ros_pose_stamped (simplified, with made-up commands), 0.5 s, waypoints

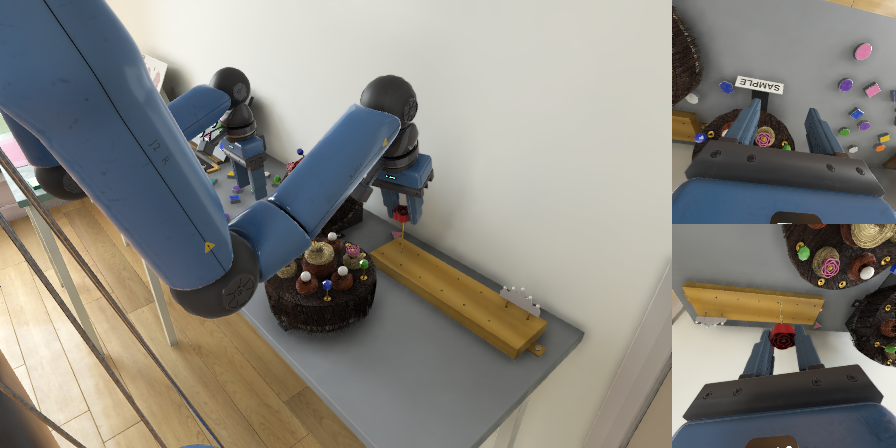R 545 -122 212, 32 12 -94, -36 93 -1, 31. L 428 236 147, 7 0 -100, -5 100 0, 63. Camera 59 -595 620, 49 68 -54, 80 -59 -2
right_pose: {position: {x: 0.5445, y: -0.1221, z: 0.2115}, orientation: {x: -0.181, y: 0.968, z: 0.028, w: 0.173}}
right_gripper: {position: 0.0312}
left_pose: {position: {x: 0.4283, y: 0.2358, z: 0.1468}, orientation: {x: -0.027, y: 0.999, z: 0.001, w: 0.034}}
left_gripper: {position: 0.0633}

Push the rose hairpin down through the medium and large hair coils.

right_pose: {position: {x: 0.4260, y: -0.0337, z: 0.2324}, orientation: {x: -0.182, y: 0.968, z: 0.030, w: 0.171}}
right_gripper: {position: 0.0239}
left_pose: {position: {x: 0.4281, y: 0.2358, z: 0.1469}, orientation: {x: -0.027, y: 0.999, z: 0.002, w: 0.034}}
